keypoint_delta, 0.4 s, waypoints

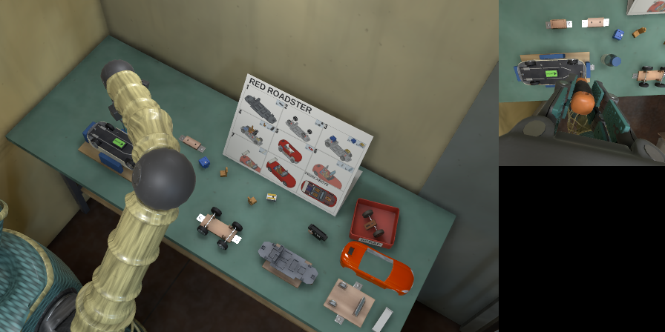R -312 1342 902, 2 100 0, 62 -1 -78, 28. Camera 2355, 1 87 50, 100 -1 0

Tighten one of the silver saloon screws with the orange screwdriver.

R502499498489499467507499540
